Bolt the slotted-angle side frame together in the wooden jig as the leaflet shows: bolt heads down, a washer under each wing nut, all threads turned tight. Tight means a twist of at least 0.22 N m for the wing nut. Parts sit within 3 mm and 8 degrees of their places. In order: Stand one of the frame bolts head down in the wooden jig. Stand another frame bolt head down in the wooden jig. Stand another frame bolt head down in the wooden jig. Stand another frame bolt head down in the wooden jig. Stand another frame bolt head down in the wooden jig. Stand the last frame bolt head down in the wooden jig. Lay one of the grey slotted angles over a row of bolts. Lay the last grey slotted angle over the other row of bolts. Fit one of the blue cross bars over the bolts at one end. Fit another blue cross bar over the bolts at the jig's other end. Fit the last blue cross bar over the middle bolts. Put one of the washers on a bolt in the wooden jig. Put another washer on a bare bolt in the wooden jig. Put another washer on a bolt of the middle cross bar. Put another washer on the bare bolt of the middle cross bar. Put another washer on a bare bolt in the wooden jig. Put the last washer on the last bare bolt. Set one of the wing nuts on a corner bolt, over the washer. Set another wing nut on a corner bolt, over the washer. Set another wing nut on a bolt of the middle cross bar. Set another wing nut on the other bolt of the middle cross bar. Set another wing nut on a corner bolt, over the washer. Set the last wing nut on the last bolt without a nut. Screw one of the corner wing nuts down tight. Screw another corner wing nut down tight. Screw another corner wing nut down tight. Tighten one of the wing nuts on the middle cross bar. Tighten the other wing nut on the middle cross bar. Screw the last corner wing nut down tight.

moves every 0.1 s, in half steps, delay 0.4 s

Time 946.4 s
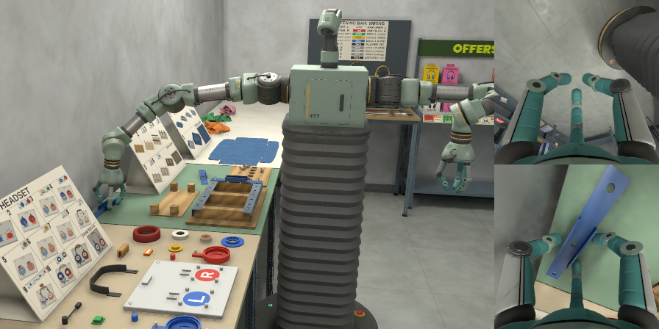C516 R364672698486599503596514475054t500466647i530518646m470518646e426573718 L660626622500600500401500516021t500519646i516491647m484491647e711561670

Ri496498500m504497500
Rt500499500i496498500m504497500
Ri496498500m504497500
Ri496497500m504496500
Ri496497500m505496500
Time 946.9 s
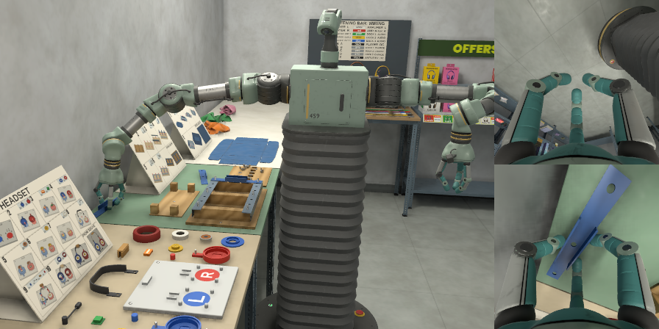C516 R364672698486599503596514475043t500471647i526515646m475515647e426573718 L660626622500600500401500516021t500519646i516491647m484491647e711561670

Ri496497500m505496499
R501498501i496497500m506496499
Rt500501499i495497500m506496499
Ri495496499
Ri495496499m505496499
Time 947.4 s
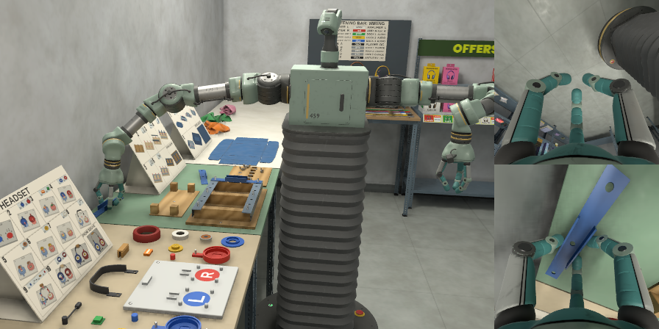C516 R364672698486599502596514475038t500469647i521513647m479513648e426573718 L660626622500600500401500516021t500519646i516491647m484491647e711561670

Rt500502499i495496499m500498499
Rt500501499
Ri495496500
Rt500501500
Rt500501500i495496500
